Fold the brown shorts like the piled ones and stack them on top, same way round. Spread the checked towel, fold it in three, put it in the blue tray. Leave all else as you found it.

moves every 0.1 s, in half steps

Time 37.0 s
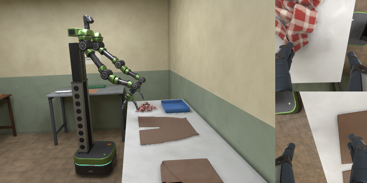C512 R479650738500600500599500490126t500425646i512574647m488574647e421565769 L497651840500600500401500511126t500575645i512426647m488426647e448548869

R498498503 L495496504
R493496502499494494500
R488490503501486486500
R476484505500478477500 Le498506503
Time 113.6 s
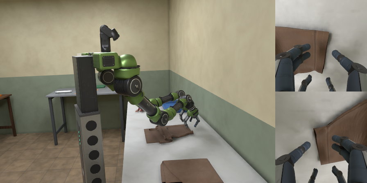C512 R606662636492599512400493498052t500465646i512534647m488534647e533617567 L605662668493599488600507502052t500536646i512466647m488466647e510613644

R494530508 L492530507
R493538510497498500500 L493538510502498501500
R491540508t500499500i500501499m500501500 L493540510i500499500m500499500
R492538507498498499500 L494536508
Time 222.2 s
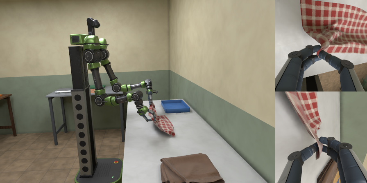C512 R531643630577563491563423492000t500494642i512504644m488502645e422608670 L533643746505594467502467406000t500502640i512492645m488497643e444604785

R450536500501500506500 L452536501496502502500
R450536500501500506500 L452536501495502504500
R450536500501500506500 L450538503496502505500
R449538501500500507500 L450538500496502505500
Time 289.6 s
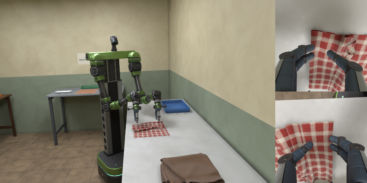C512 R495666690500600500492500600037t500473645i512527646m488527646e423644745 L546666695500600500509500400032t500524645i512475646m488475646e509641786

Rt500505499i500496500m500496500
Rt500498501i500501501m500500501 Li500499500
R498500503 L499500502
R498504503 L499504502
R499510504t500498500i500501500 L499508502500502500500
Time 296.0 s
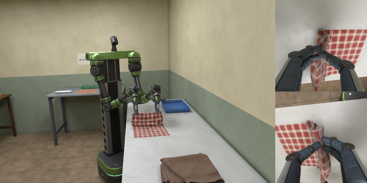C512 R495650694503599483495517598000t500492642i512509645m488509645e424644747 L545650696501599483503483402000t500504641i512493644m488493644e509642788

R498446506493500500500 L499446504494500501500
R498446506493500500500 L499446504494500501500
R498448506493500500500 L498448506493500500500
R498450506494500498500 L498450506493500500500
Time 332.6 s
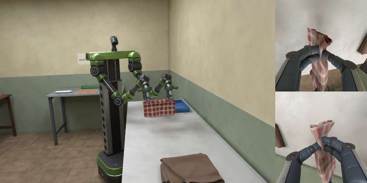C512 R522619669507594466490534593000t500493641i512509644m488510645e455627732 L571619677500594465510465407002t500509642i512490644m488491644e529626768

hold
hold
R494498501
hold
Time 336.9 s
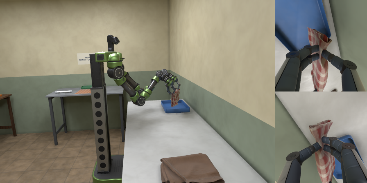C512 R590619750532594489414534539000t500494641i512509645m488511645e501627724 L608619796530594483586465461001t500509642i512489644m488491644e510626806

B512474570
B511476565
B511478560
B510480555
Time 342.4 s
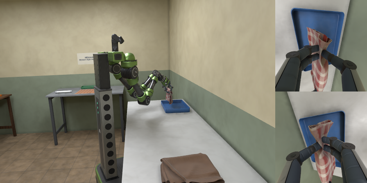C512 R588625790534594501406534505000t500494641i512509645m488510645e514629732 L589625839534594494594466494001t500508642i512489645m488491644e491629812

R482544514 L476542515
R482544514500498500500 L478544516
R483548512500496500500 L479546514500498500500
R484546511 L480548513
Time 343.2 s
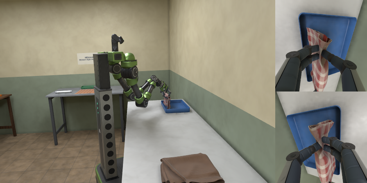C512 R584641794535594501406535502000t500494641i512509645m488510645e508633728 L583641843534594497594466496001t500508642i512489645m488491644e481635809

R507534498 L506534499
R517532498 L516532499
R524530498501500498500 L524530498
R530530497 L530530497501500498500
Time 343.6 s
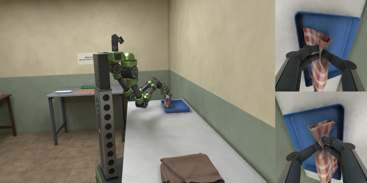C512 R587647794535594501406535501000t500494641i512509645m488510645e508634726 L586647844535594497594465497001t500508642i512489645m488491644e480636808

R530528497500500497500 L531528499500500497500
R530528497500500497500 L530526497
R530528497501500496500 L528526499501498496500
R530528497 L528528499
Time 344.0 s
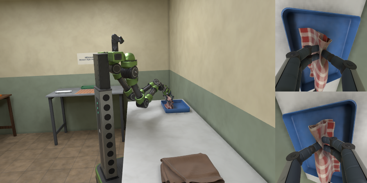C512 R592653794536593501407536501000t500494641i512509645m488510645e510634726 L592652844536593497593464497001t500508642i512489645m488491644e482635808

R530528497 L530528500501500496500
R532526497500500497500 L531528499
R534528498501500496500 L531528499500500497500
R534528498 L534526498500500497500
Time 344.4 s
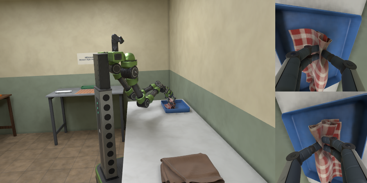C512 R598658795538593501407538501000t500494641i512509645m488510645e512633726 L597658844538593497593462497001t500508642i512489645m488491644e484634809

R532526497501500496500 L533524500501500496500
R532522497 L531522499
R531522499500500497500 L531522499501500496500
R531520499500500497500 L531518499
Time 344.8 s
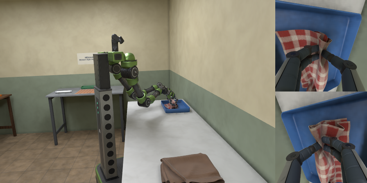C512 R604662795539592501408539501000t500494641i512509645m488510645e514632726 L604662844540592497592460497001t500508642i512489645m488491644e487632809

R527520498500500497500 L528518499500500497500
R528516496501500496500 L528514499501500496500
R528512496502500494500 L528512499499498494500
R530510497500500493500 L528512499500498493500
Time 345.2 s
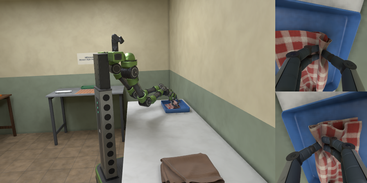C512 R610665795542591501409542502000t500494641i512509645m488510645e516631727 L609665844542591497591458497001t500508642i512489645m488491644e491629810

R530510497 L528510499
R528510499499500494500 L526510499500500493500
R524510498500500493500 L523510500
R518510499500500493500 L518510499499500494500
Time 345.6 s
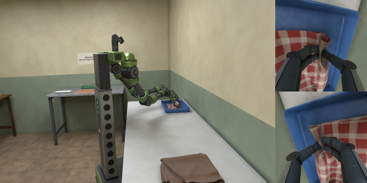C512 R615668795545589501411545501000t500494641i512509645m488510645e518629728 L614668844545589497589455497001t500508642i512489645m488491644e493627811

R512508497 L513506500499500494500
R505510496501500496500 L506508499
R500510497 L498510499
R497512498 L496512499501500498500
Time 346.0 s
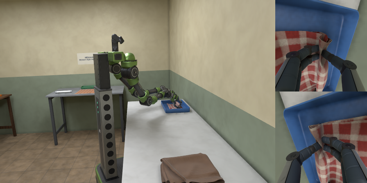C512 R616670795547588501412547501000t500494641i512509645m488510645e519629728 L615669844547588496588453497001t500508642i512489645m488491644e494627811

R494512498 L494512498
R494512498 L494512498
R494510498 L494510498
R495508496 L494508498
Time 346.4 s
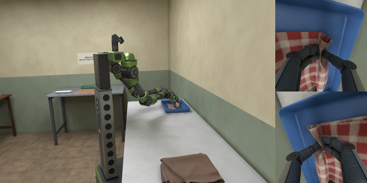C512 R615672795547588501412547501000t500494641i512509645m488510645e518630728 L615672844547588497588453497001t500509642i512489645m488491644e494627811

R495506496
R497504498 L496504499
hold
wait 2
R500500497499500504500t500516492i500485493m500483492 L498502499499500504500t500480490
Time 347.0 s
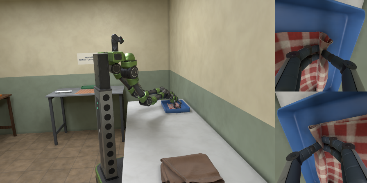C512 R615672795547588501412547501000t500494641i512509645m488510645e518630727 L614672844547588497588453497001t500509642i512490644m488490644e493627811

R500500497501500508500t500515493i500486493m500484493 L498500499501500508500t500481490i500516493m500515493
R501498498502500511500t500509496i500490495m500489495 L498500499502500511500t500487494i500511496m500511496
R501498498500500513500t500497502i500501500m500500499 L498500499500500513500t500501500i500500499m500499500
R501496498499500512500t500488504i500508501m500507501 L498500499500500513500t500510503i500493502m500492502
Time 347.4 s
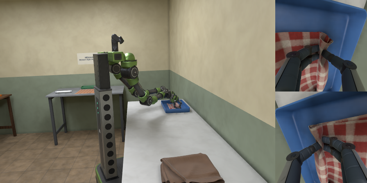C512 R615672795542591501409542502000t500493641i512510645m488511645e519629728 L614672844542591497590457497002t500509642i512490645m488490645e495626811

R500496497499500512500t500486505i500509502m500508502 L498498499500500513500t500511503i500491502m500491501
R498496499502500511500t500482504i500514502m500512502 L498496499502500511500t500515503i500487502m500487501
R498494499502500511500t500492502i500507501m500506501 L498494496500500510500t500509502i500493501m500493501
R498492499502500511500t500493500i500507500m500507500 L498492496500500510500t500507501i500493501m500493501
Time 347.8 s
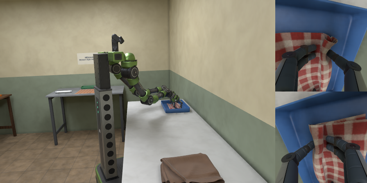C512 R615672795535593501407535502028t500477646i512521647m488521647e521627729 L614672844536593497593464497027t500523646i512479646m488479646e498624812

R498492499500500510500t500498500i500503500m500503500 L500492497500500510500t500503500i500496500m500496500
R498494499500500510500t500496500i500505500m500505500 L500492497502500511500t500504500i500495500m500495500
R500496497500500510500t500497500 L500494497502500511500
R500494497500500510500t500495500i500505500m500506500 L498494499500500510500t500504500i500495500m500495500
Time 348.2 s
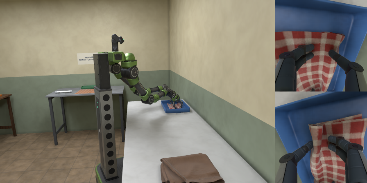C512 R615672795529596501404529502035t500473646i512526647m488525647e523626730 L614671844529596498595470497036t500528646i512474647m488474647e500621812

R500492497501500508500t500497500i500503500m500503500 L498492499500500510500
R498492499501500508500t500495500i500505500m500506500 L498492499500500510500t500505500i500495500m500495500
R498492499501500508500t500497500i500503500m500503500 L500490497501500508500t500503500m500497500
R498488499501500508500t500496500i500504500m500504500 L498486499501500508500t500503500i500497500m500497500
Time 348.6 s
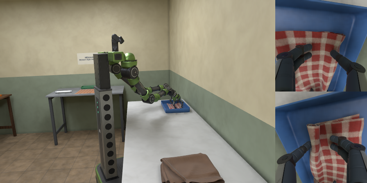C512 R615670795524597502403524502045t500468646i512530647m488531647e525624731 L614670844524597497597476497045t500532646i512470647m488469647e503619813

R498484499500500507500 L497484498t500502500i500497500m500498500
R500478497 L498478499501500506500i500498500
R500472497499500504500i500502500m500502500 L498474499t500502500m500498500
R500470497 L500470497500500503500i500499500
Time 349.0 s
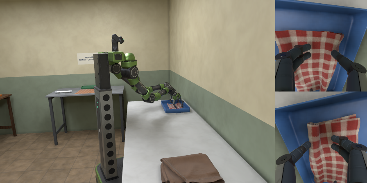C512 R615667795521598501402521502049t500466646i512532647m488533647e526623731 L614667844520598498598480497049t500534646i512467647m488468647e505617813

R498472499501500506500t500499500 L500470497499500504500i500499500
R497478498 L500476497
R498482499501500506500 L498482499501500506500
R500488497500500503500 L497490498
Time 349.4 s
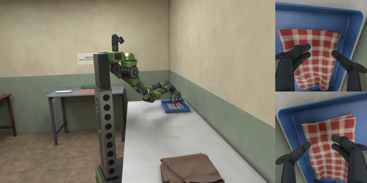C512 R614664795518598502402518502051t500466646i512533647m488533647e528622732 L614664844518598498598481497051t500535646i512467647m488467647e506616813

hold
hold
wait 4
R497498500
hold
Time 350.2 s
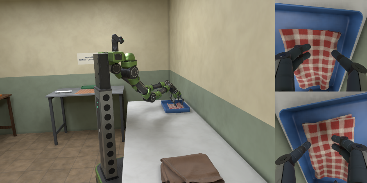C512 R615663795517598502402517502051t500466646i512533647m488534647e528622732 L614663844517599498598483497051t500535646i512467647m488467647e506615813

hold
hold
R504500495499500504500m500499500
R509504492500498510500t500501500i500499500
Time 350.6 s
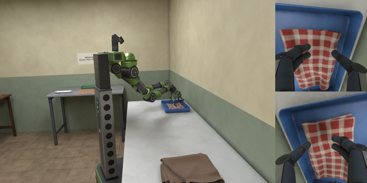C512 R615663795516599501401516501051t500466646i512533647m488533647e528621732 L614663844517599498598483497051t500535646i512467647m488467647e506615813

R515508486500498513500
R520512483499498514500
R525514481499500514500t500505499i500497499m500496499
R525516481499500514500t500503500i500497500m500497500
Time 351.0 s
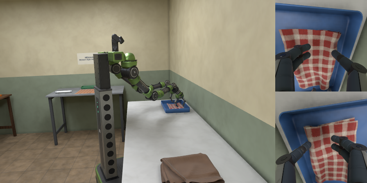C512 R619665792507600501400507501046t500468646i512532646m488531647e533618733 L614663844517599498598483497051t500535646i512467647m488467647e506615813

R519516485498498513500t500506498i500496499m500495499
R514516488499498512500t500500499i500499500m500499500
R506514492500498510500t500499500
R502516494501500506500
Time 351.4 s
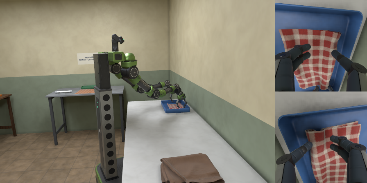C512 R621669791500600500400500500043t500470645i512530646m488529646e538614733 L614663844517599498598483497051t500535646i512467647m488467647e506615813

R500516497
R498516499
R497516498500500500500
R497518498
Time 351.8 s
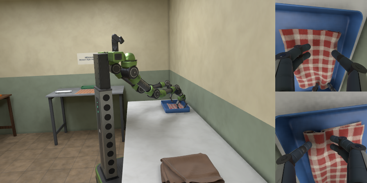C512 R621672791499600500400499500044t500469645i512530646m488529646e538613733 L614663844517599498598483497051t500535646i512467647m488467647e506615813

R498516499
R498514499
R500510497500500503500
R498508496
